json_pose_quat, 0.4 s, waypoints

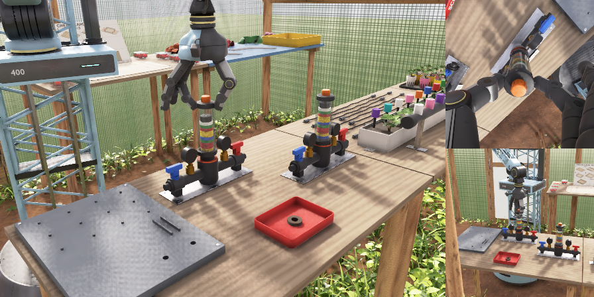R 588 354 209, 0 -1 -100, -61 -79 1, 41, tips 0 -34 176, 30 95 176, 0 30 178, -30 95 176. Camera 1447 -19 459, -83 41 -37, 45 89 -2
{"arm": {"position": [0.588, 0.354, 0.209], "rotation": [0.003, 0.947, -0.322, 0.000], "gripper": 0.041, "thumb": [0.000, -0.034, 0.176], "index": [0.030, 0.095, 0.176], "middle": [0.000, 0.030, 0.178], "ring": [-0.030, 0.095, 0.176]}}

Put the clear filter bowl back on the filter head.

{"arm": {"position": [0.588, 0.354, 0.201], "rotation": [0.002, 0.947, -0.323, 0.001], "gripper": 0.026, "thumb": [0.000, -0.015, 0.170], "middle": [0.000, 0.004, 0.169], "ring": [-0.030, 0.094, 0.176]}}
